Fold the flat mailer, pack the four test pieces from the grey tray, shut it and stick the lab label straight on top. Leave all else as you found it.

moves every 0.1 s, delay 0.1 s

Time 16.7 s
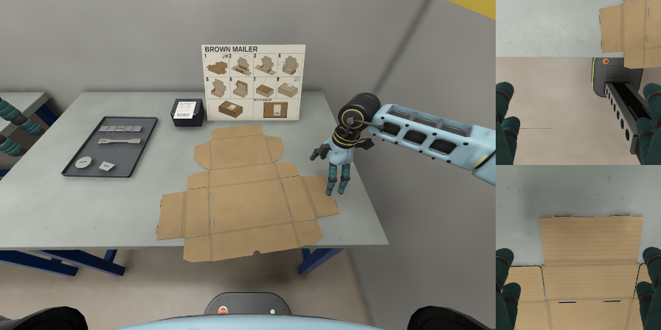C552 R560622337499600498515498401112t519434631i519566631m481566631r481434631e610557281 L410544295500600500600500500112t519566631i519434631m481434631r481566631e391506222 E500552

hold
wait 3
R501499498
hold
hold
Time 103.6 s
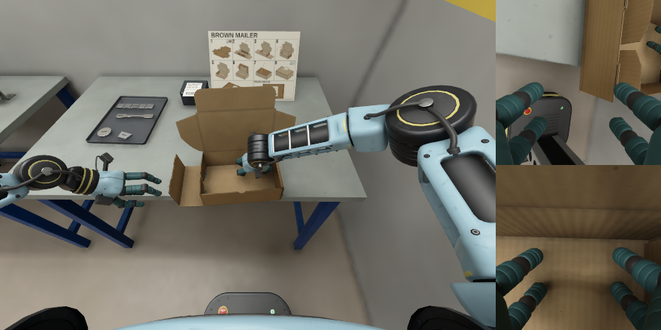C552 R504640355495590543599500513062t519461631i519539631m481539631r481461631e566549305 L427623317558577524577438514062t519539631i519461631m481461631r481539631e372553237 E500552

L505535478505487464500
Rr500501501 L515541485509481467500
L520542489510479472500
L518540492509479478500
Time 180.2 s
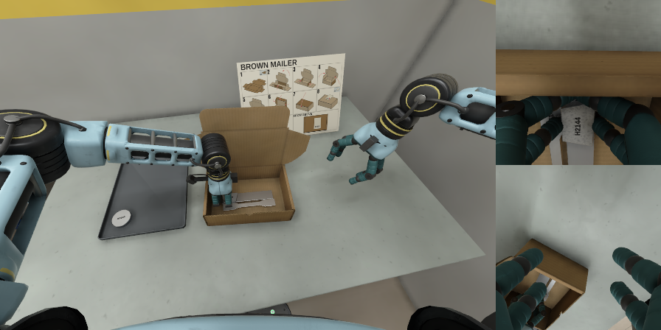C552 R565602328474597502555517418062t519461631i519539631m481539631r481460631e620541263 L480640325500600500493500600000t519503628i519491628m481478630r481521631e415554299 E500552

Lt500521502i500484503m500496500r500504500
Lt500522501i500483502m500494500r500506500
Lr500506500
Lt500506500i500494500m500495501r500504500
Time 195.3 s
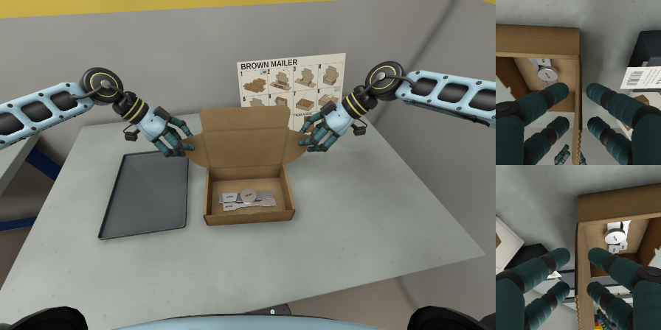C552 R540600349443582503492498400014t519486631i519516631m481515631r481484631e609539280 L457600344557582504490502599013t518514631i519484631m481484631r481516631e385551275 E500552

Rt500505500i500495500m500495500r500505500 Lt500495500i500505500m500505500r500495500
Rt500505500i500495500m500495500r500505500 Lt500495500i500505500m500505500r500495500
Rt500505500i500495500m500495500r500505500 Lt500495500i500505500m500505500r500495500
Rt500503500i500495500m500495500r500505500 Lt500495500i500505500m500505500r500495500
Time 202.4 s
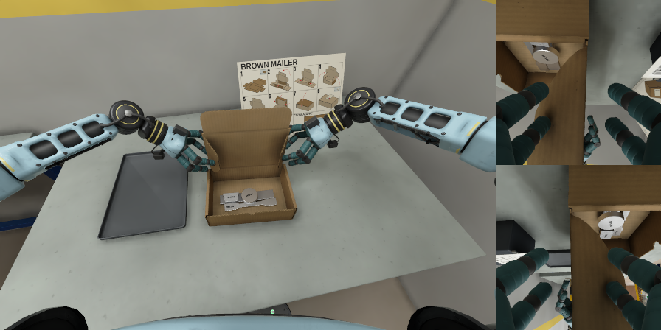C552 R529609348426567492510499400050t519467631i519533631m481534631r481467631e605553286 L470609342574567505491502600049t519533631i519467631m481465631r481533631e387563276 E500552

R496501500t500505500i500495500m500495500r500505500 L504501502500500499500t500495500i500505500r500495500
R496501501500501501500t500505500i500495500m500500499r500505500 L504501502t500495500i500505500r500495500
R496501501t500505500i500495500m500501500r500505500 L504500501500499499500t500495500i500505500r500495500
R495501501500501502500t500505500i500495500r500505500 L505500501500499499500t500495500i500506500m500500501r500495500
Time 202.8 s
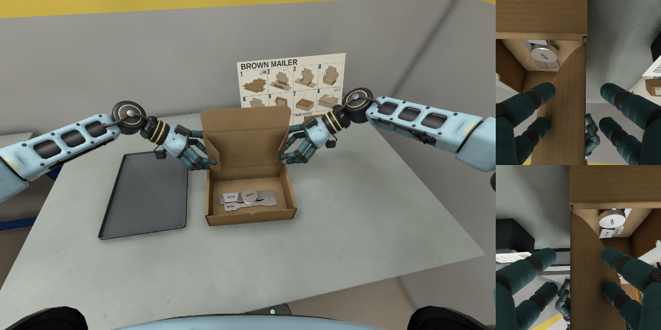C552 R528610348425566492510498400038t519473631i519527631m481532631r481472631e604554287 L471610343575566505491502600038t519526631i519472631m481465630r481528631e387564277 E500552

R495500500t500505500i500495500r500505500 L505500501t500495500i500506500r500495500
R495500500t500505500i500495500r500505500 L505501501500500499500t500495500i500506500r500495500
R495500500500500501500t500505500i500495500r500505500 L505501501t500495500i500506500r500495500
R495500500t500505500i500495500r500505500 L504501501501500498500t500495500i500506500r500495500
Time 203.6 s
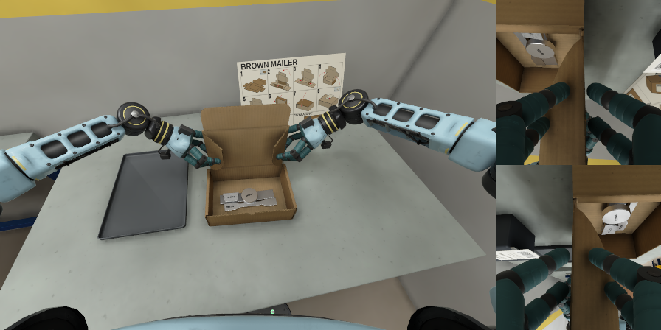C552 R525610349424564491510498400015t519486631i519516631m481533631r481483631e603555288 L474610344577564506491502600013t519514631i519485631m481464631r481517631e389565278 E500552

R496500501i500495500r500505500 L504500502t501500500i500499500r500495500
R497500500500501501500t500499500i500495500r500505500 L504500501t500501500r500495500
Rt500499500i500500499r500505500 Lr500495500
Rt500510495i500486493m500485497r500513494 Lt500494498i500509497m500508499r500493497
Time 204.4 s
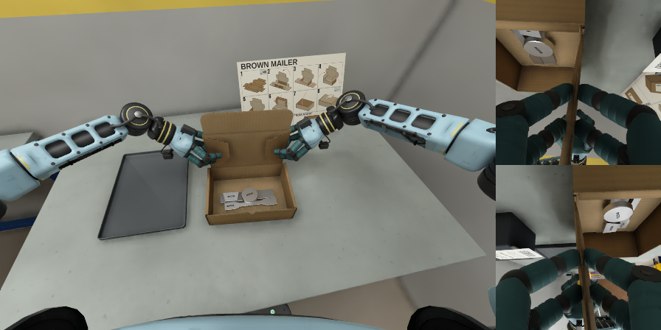C552 R523610349423563492509498400000t519496627i519510630m481516628r481499627e602556288 L475610345577563506490503599000t519505628i519490630m481483628r481502627e389565278 E500552

Rt500517490 Lt500484491i500534477m500521491r500479485
Lt500484490i500534476
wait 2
Rt500509495i500480489m500491497r500512493 Lt500491496i500518491m500511496r500489494
Rt500499500i500499500m500501500r500501500 Lt500500501i500500501m500500499r500499500
Rt500498500i500502500m500502500r500498500 Lt500502500i500498500m500498500r500502500
Rt500496500i500504500m500504500r500496500 Lt500504500i500496500m500496500r500504500
Rt500486501i500511500m500511501r500485501 Lt500514500i500489499m500489501r500516501
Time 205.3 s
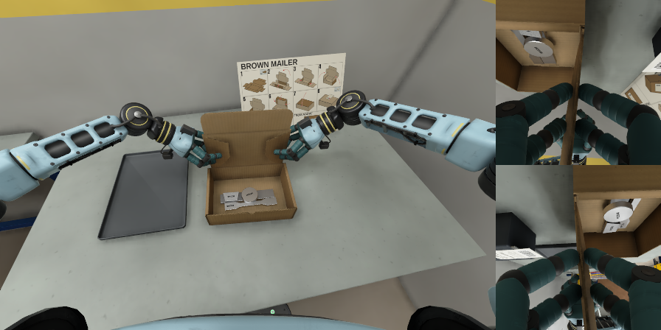C552 R523610349423563492509498400002t519494628i519512631m481518628r481497628e602556288 L475610345577563506490502599002t519507629i519488631m481482628r481504628e389565278 E500552

Rt500475502i500521500m500522502r500473502 Lt500526502i500474500m500472502r500533502
Rt500477502i500516500m500525502r500470501 Lt500538502i500466501m500457500r500549499
Rt500488501i500510500m500523500r500482501 Lt500529501i500474500m500456496r500534500
Rt500497501m500516500r500494501 Lt500516500i500485500m500465493r500517500
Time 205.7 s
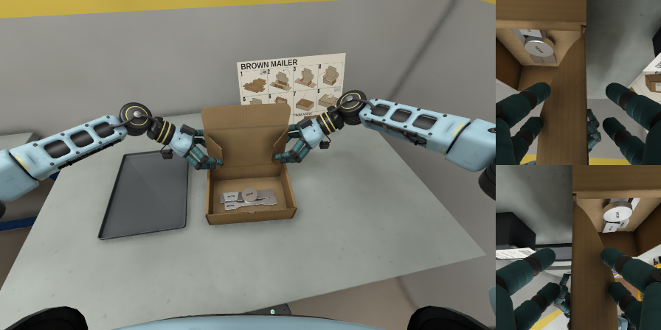C552 R524610349423563492509498400040t519472630i519528631m481537630r481474630e602556289 L475610345577563506490502599048t519532631i519467631m481457631r481532631e389565278 E500552

Rr500501501 Lm500489498r500502501
Rm500504500 Li500497500m500509503
Rm500499500 Li500498500m500518505
Rm500496501r500501500 Li500498500m500519503
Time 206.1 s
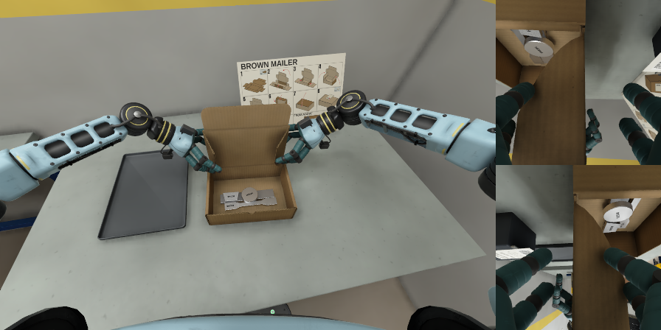C552 R524610349423563492509498400046t519469631i519531631m481552630r481468631e602556288 L475610345577563506490502599079t519548631i519453631m481431628r481549631e389565278 E500552

Rm500494501 Li500499500m500516502
Rm500493501 Lm500514501
Rm500493500 Lm500512501
Rm500493500 Lm500510500
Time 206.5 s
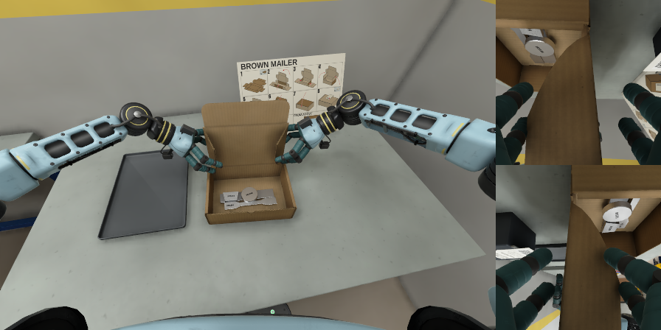C552 R524610349423563492509498400045t519469631i519531631m481547631r481469631e602556289 L475610345577563506490502599080t519548631i519452631m481449631r481548631e389565278 E500552

Rm500494500
Rm500495500
Rm500496500 Lm500503500
Rm500496500 Lm500501501
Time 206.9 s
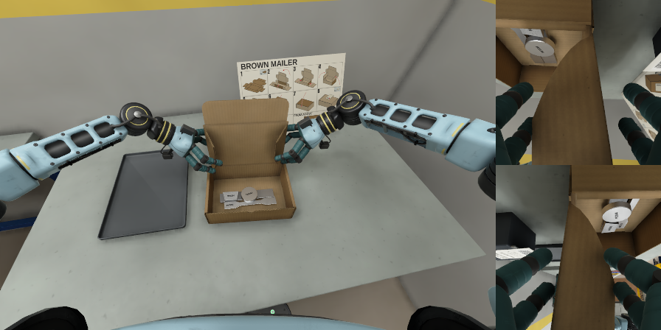C552 R523610349423563492509498400045t519469631i519531631m481542631r481469631e602556289 L475610345577563506490502599080t519548631i519452631m481455631r481548631e389565278 E500552

Lm500500501
R511499497502500500500 L492500497502501500500
R532498493506501501500 L477500493505502500500m500499500
R551493491508502500500 L462498490507502500500m500499500
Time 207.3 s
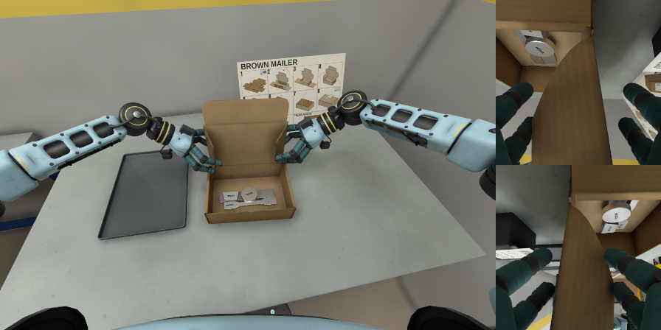C552 R525610349423563493509499400045t519469631i519531631m481540631r481469631e603556288 L474610344577563506491501600080t519548631i519452631m481454631r481548631e389565278 E500552

R560484492507502499500m500501500 L453494490507502500500m500499500
R552469495506502495500m500499500 L452488495505501502500
R534452496504502489500m500497500 L455480504501501504500
R515439496504502484500m500494500e507465489 L463475515498500508500
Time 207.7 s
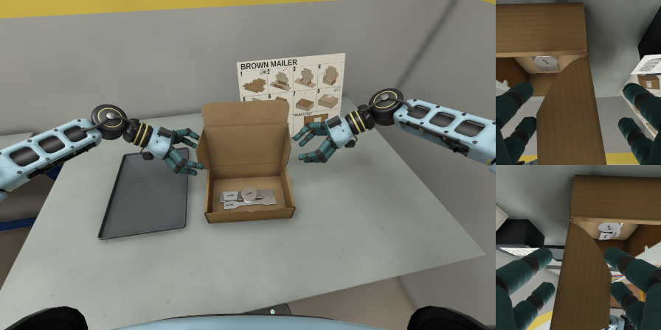C552 R542605348424565500506507400046t519469631i519531631m481539631r481469631e612554279 L460608343577563510492494600080t519548631i519452631m481452631r481548631e383564270 E500552

R502431495503503481500m500493500 L473469526496500511500
R496427495503503479500 L481466532495500514500
R494426494503503478500 L487464536495500516500
R486430493505504476500m500498500 L491469531495500514500
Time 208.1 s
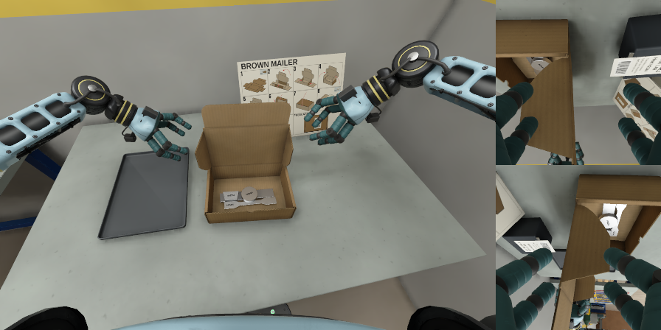C552 R544584346438579505505510401046t519469631i519531631m481533631r481469631e614543275 L451599350569572506493498600080t519548631i519452631m481452631r481548631e384560273 E500552

R473436491506504474500 L495479520
R457447489508504471500e460447519
R443459488508504469500 L498496503500499502500
R433471490508504471500
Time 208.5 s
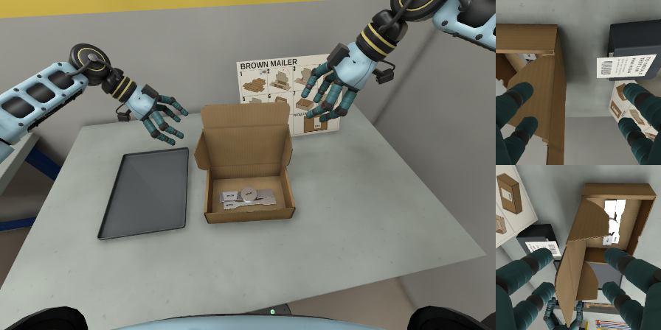C552 R536565344463592512504515401046t519469631i519531631m481531631r481469631e607529278 L449593357562578503493501600080t519548631i519452631m481452631r481548631e390556281 E500552

R429483494507503474500
R428493498505502479500
R429500502503502484500 L501499499
R441503502502501489500
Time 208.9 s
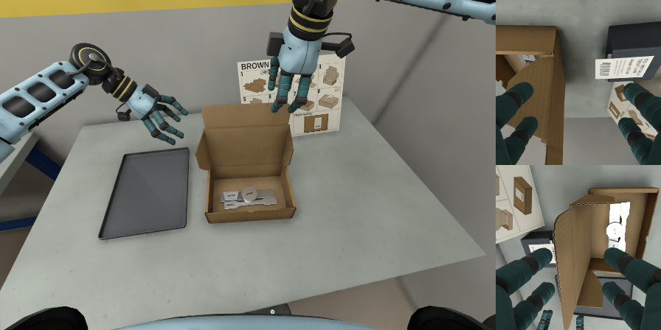C552 R518560343488597519506520402046t519469631i519531631m481531631r481469631e586515287 L449593357562579504493501600080t519548631i519452631m481452631r481548631e391555282 E500552

R461503501
R482501499501500497500
hold
hold
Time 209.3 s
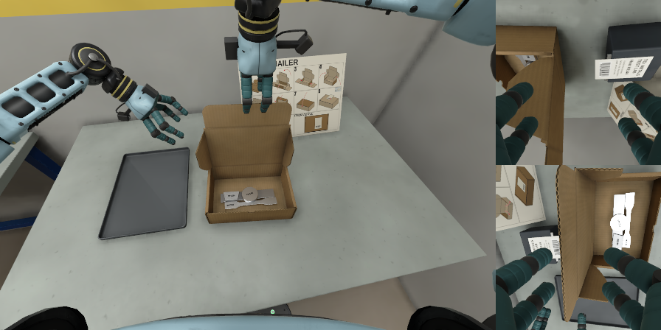C552 R503561344499598520507520402046t519469631i519531631m481531631r481469631e569513291 L449593357562579504493501600080t519548631i519452631m481452631r481548631e392555282 E500552

hold
hold
R500500499
hold
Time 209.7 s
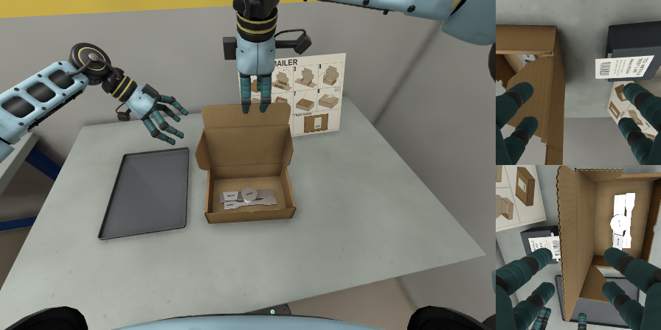C552 R502561344499598521507521402046t519469631i519531631m481531631r481469631e568513291 L449593357562579504493501600080t519548631i519452631m481452631r481548631e391555282 E500552

R502500499 L503499498
hold
hold
hold
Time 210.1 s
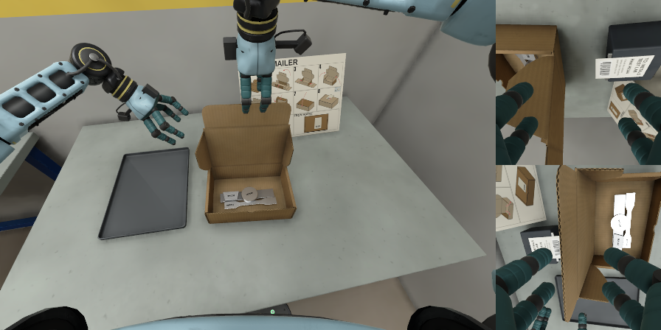C552 R502561344499598521507521402046t519469631i519531631m481531631r481469631e568513291 L449593357562579504493501600080t519548631i519452631m481452631r481548631e391555282 E500552

hold
L499510494500500498500t500494500i500506500m500506500r500494500
L497520489499499496500t500488500i500512500m500512500r500488500
L495529484499498495500t500488500r500488500
L495531483499498494500t500497500i500505500m500505500r500495500
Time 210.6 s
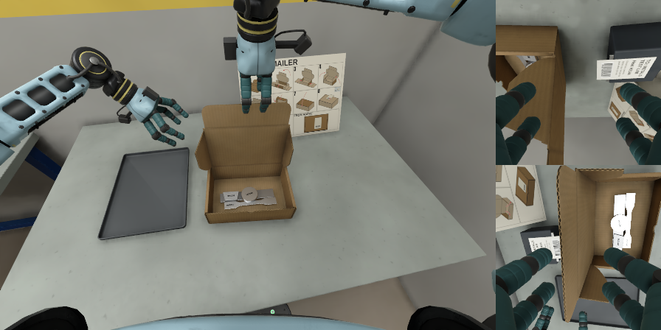C552 R502561344499598521507521402046t519469631i519531631m481531631r481469631e568513291 L449595356563578504492501600070t519543631i519456631m481457631r481544631e390557280 E500552

L501530481499499493500t500488498i500519497m500519497r500481497
L509527481499501491500t500496500i500506500m500506500r500494500
L517523480499502491500t500487498i500518497m500518497r500481497
L524518481500503491500t500504501i500494501m500494501r500506501
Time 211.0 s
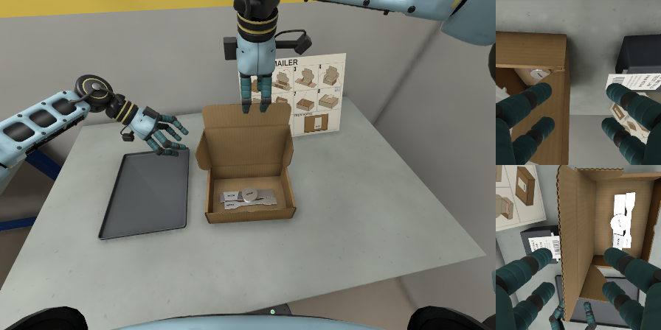C552 R502561344499598521507521402046t519469631i519531631m481531631r481469631e568513291 L449605351568573504491503600044t519531630i519471630m481471630r481529630e387561275 E500552

L526511485
L527505490500501496500
L526501493
L526500494e505499507
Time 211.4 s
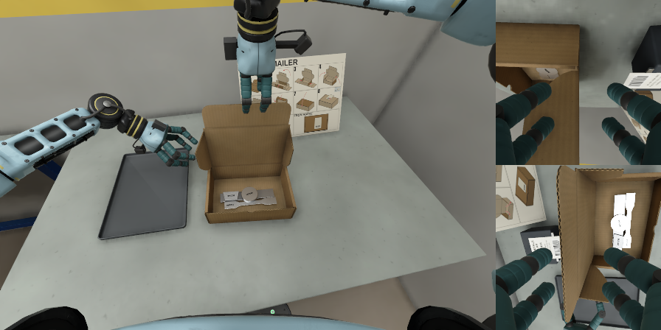C552 R502561344499598521507521402046t519469631i519531631m481531631r481469631e568513291 L455609346574568503494503600049t519533631i519468631m481468631r481531631e386564274 E500552

L526499495
L526499496
L526499497
L524499499m500499500
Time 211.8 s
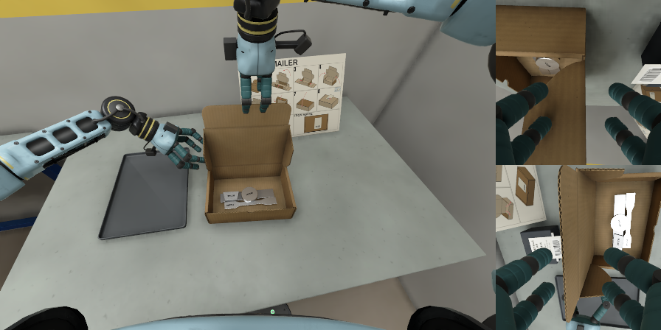C552 R502561344499598521507521402046t519469631i519531631m481531631r481469631e568513291 L464610345574567502494504600053t519535631i519465631m481466631r481534631e387564276 E500552

L518499499
L511499499
hold
hold
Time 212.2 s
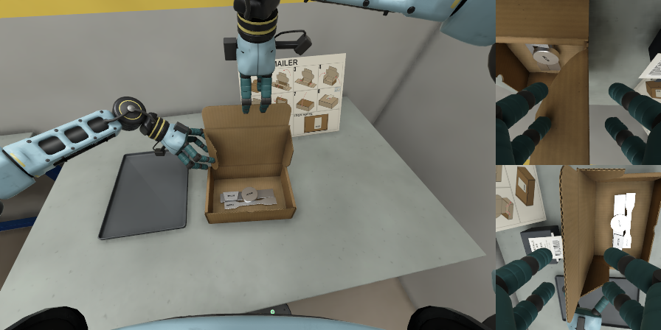C552 R502561344499598521507521402046t519469631i519531631m481531631r481469631e568513291 L470610345574567502494504600053t519535631i519465631m481465631r481534631e389564278 E500552

Lm500499500
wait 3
L502499499
hold
hold
L503499499t500495500i500505500r500495500
L505499500
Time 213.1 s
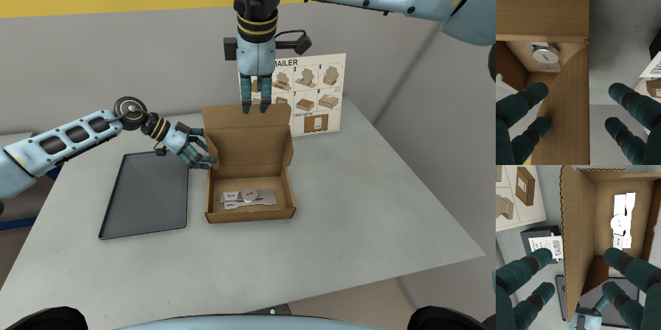C552 R502561344499598521507521402046t519469631i519531631m481531631r481469631e568513291 L470610345574567502494504600053t519535631i519465631m481465631r481534631e389564278 E500552

L506499501500500499500t500495500i500505500r500495500
L506500501t500495500i500505500r500495500
L506500501t500495500i500505500r500495500
L505500501500500499500t500495500i500506500r500495500
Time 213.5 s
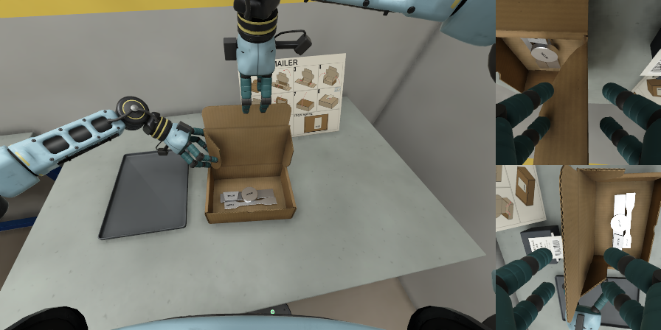C552 R502561344499598521507521402046t519469631i519531631m481531631r481469631e568513291 L472610345575566502494504600041t519528631i519471631m481464631r481529631e390565279 E500552

L505499501t500495500i500506500r500495500
L505499501501500499500t500495500i500506500r500495500
L506499501501499499500t500495500i500506500r500495500
L506499501t500495500i500506500r500495500
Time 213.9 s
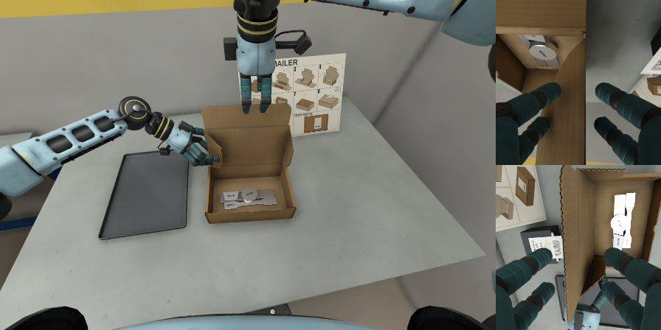C552 R502561344499598521507521402046t519469631i519531631m481531631r481469631e568513291 L473610346576565502494504600028t519522631i519477631m481464631r481523631e391565280 E500552

L506499500500500499500t500495500i500506500r500495500
L506499500500500498500t500495500i500506500r500495500
L506499501t500495500i500506500r500495500
L506499501t500495500i500506500r500495500
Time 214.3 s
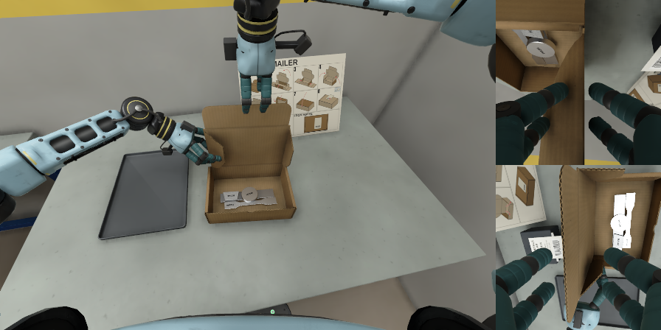C552 R502561344499598521507521402046t519469631i519531631m481531631r481469631e568513291 L474610346577564502494504600017t519517631i519483631m481464631r481518631e392566280 E500552

L505499501t500495500i500500499r500495500
L505499501500500499500t500499500r500495500
Lt500500499i500499499r500495500
Lt500498499i500501500r500499500
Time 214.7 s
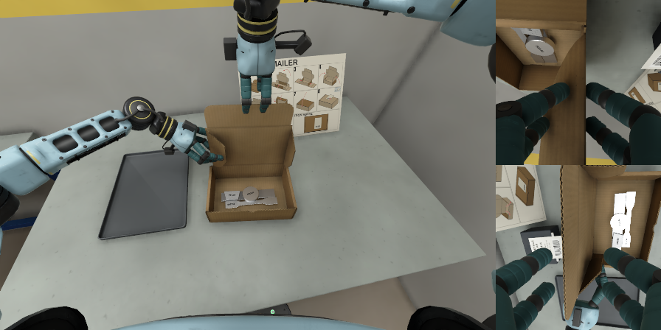C552 R502561344499598521507521402046t519469631i519531631m481531631r481469631e568513291 L476609347577563502494504600013t519513632i519484631m481463631r481513631e392566281 E500552

Lt500488495i500516494m500517497r500486493
L502499499t500479490i500529485m500532491r500472483
Lt500475486i500537476m500541485r500465475
L501499499i500535476m500529487r500473481
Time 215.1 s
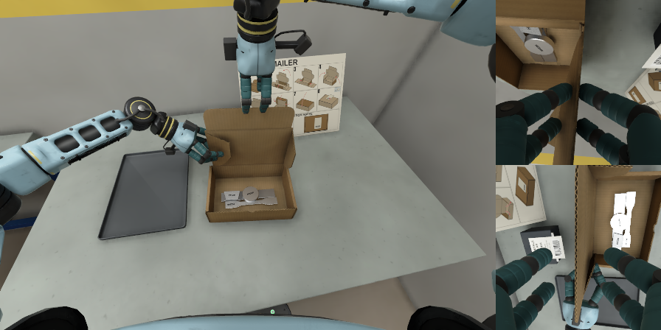C552 R502561344499598521507521402046t519469631i519531631m481531631r481469631e568513291 L476609347578563502494504600000t519504628i519489630m481482628r481501627e392566281 E500552

Lt500484491m500521491r500479486
Lt500489494i500528483m500513495r500486492
Lt500489495i500527484m500512496r500487493
hold
Lt500487493i500530481m500516494r500483490
Lt499484491i500533478m500520491r500480487
Lt499483490i500534476m500521490r500479486
hold
Lt500483490m500521489
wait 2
Lt500486492i500531479m500518492r500483490
Lt500490495i500525485m500511495r500490495
L500498498
hold
Lt500489494i500527483m500513494r500488493
Lt500486493i500530480m500517492r500485491
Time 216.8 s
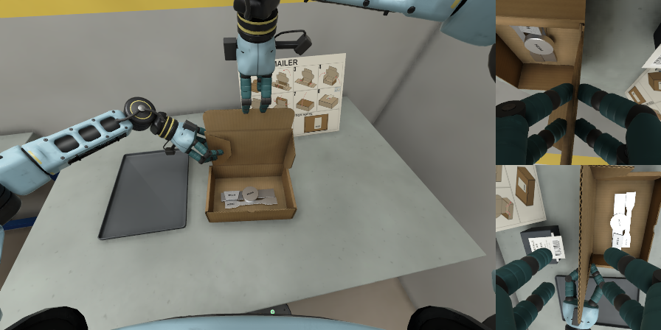C552 R502561344499598521507521402046t519469631i519531631m481531631r481469631e568513291 L476609347578563502494504600000t519505628i519490630m481483628r481502628e392566281 E500552

Lt500484491i500533477m500521490r500481489
Lt500483490i500534475m500522488r500480487
Lt500488494i500528482m500514493r500488493
Lt500493496i500520489m500508496r500493496
Lt500497499i500507497m500503499r500498499
Lt500501500i500499500m500499500r500501500
Lt500503500i500497500m500497500r500502500
Lt500505500i500496500m500496500r500504500
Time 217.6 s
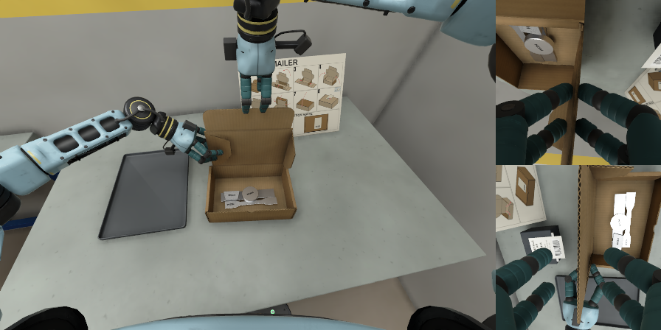C552 R502561344499598521507521402046t519469631i519531631m481531631r481469631e568513291 L476609347578563502494504600002t519506629i519488630m481482628r481504628e392566281 E500552

Lt500522501i500482500m500480502r500524501
Lt500533502i500471501m500464502r500542501
Lt500536502i500469501m500456499r500546500
Lt500522500m500458494r500527500
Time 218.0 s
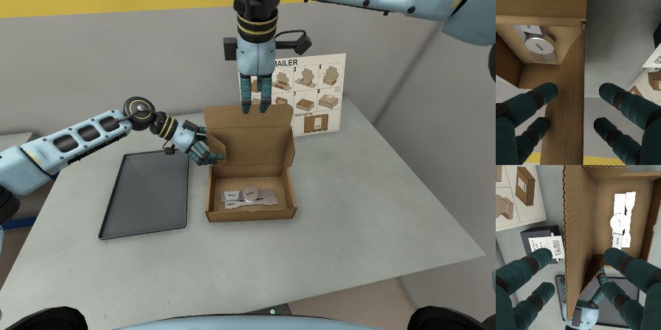C552 R502561344499598521507521402046t519469631i519531631m481531631r481469631e568513291 L476609347578563502494504600047t519532631i519469631m481458631r481531631e392566281 E500552

Lt500510500m500470492r500510500
Lm500498500r500500501
Lm500514504
Lm500521505
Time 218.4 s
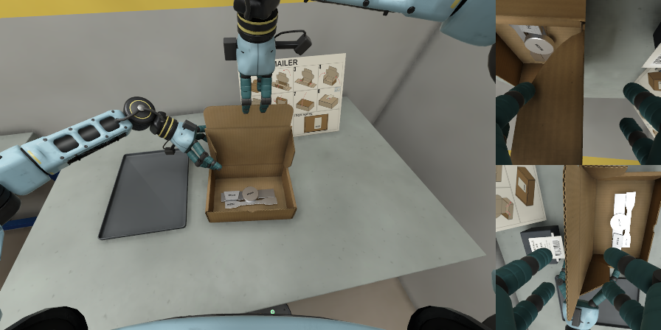C552 R502561344499598521507521402046t519469631i519531631m481531631r481469631e568513291 L476609347578563502494504600079t519548631i519453631m481428627r481549631e392566281 E500552

Lm500518503
Lm500516502
Lm500513501
Lm500511501
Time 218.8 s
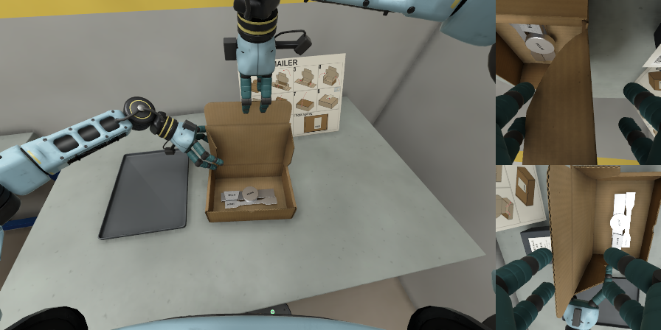C552 R502561344499598521507521402046t519469631i519531631m481531631r481469631e568513292 L476609347578563502494504600079t519548631i519453631m481446631r481548631e392566281 E500552

Lm500509501
L499500499
L487500496502500500500m500504500
L474501494504501500500m500502500
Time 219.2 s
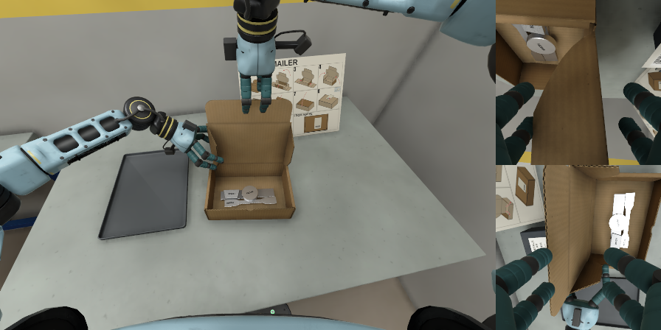C552 R502561344499598521507521402046t519469631i519531631m481531631r481469631e568513291 L476609347578563502494504600079t519548631i519453631m481453631r481548631e392566281 E500552

L463500493504502500500m500501500
L458497493503502500500
L456492495m500499500
L459489497
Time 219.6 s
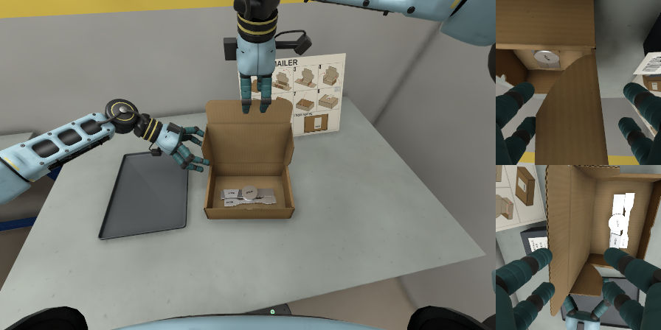C552 R502561344499598521507521402046t519469631i519531631m481531631r481469631e568513291 L465609345578563504495500600079t519548631i519453631m481454631r481548631e388566276 E500552

L471491498m500498500
L484494498m500499500
hold
hold
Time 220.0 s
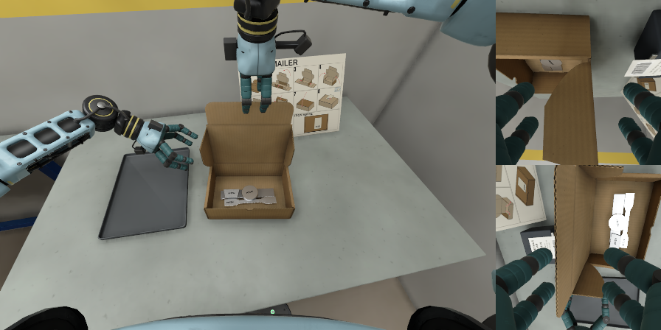C552 R502561344499598521507521402046t519469631i519531631m481531631r481469631e568513291 L456607345578563504496499600079t519548631i519453631m481452631r481548631e385564272 E500552

hold
hold
R502504508497502500500t500505500i500496500m500495500r500505500 L503499504500501503500
R503508518494504500500 L506498509499501506500
R504512527492506500500t500505500i500495500m500495500r500505500 L508498513498502508500
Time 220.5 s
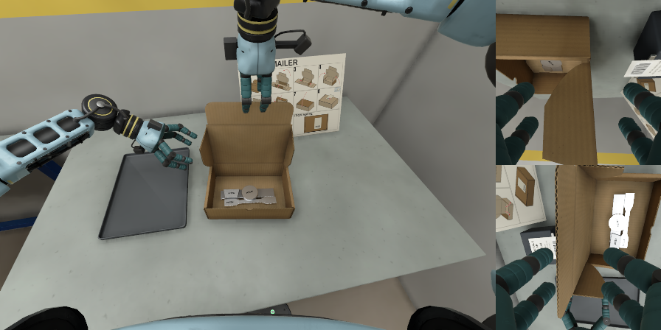C552 R502561344499598520507520402044t519470631i519530631m481531631r481469631e568513292 L455607345578563503496500600079t519548631i519453631m481452631r481548631e385564272 E500552

R505514530492506500500t500505500i500496500m500495500r500505500 L509498515497502509500
R504516521496504500500t500506500i500496500m500495500r500505500 L509498515497502509500
R503518509500502500500t500505500i500496500m500495500r500505500 L508497514498502509500
R502519500504501500500t500506500i500496500m500495500r500505500 L508497514498501509500
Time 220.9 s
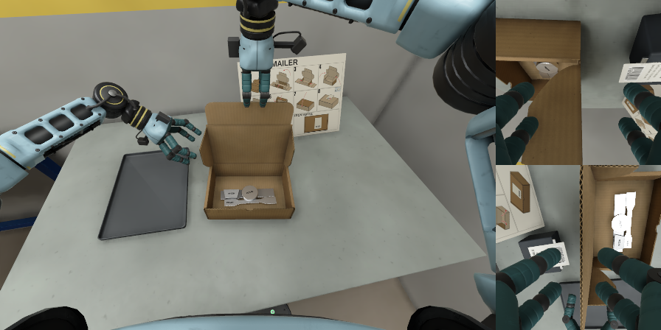C552 R503566353500599511500511401031t519478631i519525631m481524631r481476631e561518295 L457606350571570499499503600079t519548631i519453631m481452631r481548631e389563278 E500552

R502519496506500500500t500506500i500496500m500495500r500505500 L508497513498501509500
R502519496506500500500t500506500i500496500m500495500r500505500 L507497510
R501518496505500500500t500506500i500496500m500495500r500505500
R501513497t500506500i500496500m500495500r500505500
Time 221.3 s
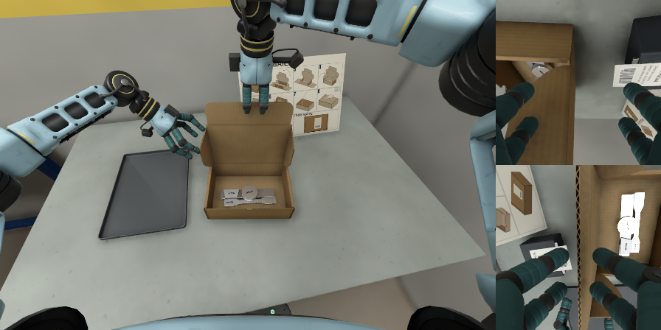C552 R503572353500599516500516401021t519484631i519521631m481519631r481481631e563520296 L459606354565576497500505600079t519548631i519453631m481452631r481548631e395562285 E500552

R500507497503500500500t500506500i500502500m500495500r500505500e503498498
R501502496509500500500t500506500m500495500r500505500 L502499497501500500500
R501500493517500501500t500506500m500495500r500505500 L503499496502500500500
R501500491523500501500t500505500m500495500r500505500 L504499495503500500500
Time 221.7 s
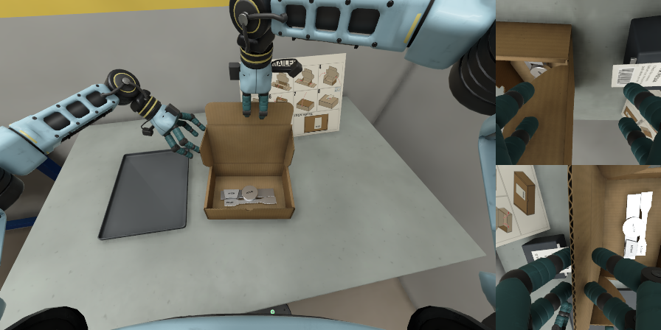C552 R503575353501597523500523403012t519492631i519520631m481513631r481487631e565519295 L460606355565576497500505600079t519548631i519453631m481452631r481548631e395561285 E500552

R501500489525500501500t500501499m500495500r500505500 L504499494504500500500
R501501489526500500500m500500499r500505500 L504499495504500500500
R501502489526500500500t500501499m500500499r500505500 L504499495504500500500
R501503488526500500500t500506498i500495499m500493498r500504498 L505499496504500500500
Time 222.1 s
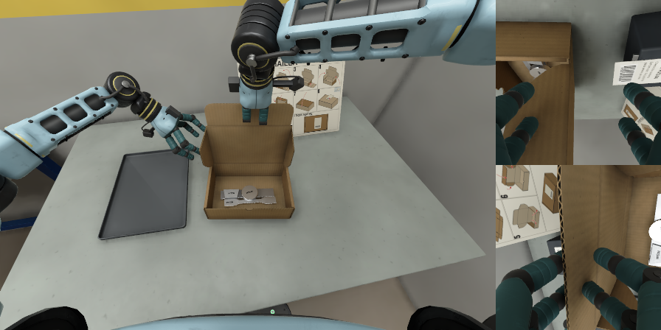C552 R503575351500587549500549413013t519492631i519521631m481511631r481492631e570513291 L460606354565576500500501600079t519548631i519453631m481452631r481548631e394561284 E500552

R501504486526500500500t500512495i500486495m500483493r500512493 L504499495504500500500
R501505485526500500500t500517492i500478491m500475488r500520488 L505498495504500500500
R501506485527500500500t500517491i500480491m500474486r500521487 L505498495504500500500
R501507486527500500500i500488495m500475487r500520488e480491495 L505499496504500500500
